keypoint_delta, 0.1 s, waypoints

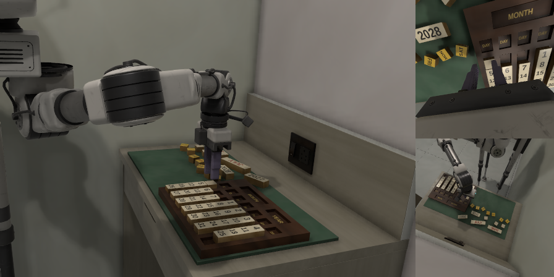R 29 372 987, 0 100 0, 39 0 -92, 30. Camera 437, 1 28 96, 100 -5 0

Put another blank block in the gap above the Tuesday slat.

R500490560494500502506500498
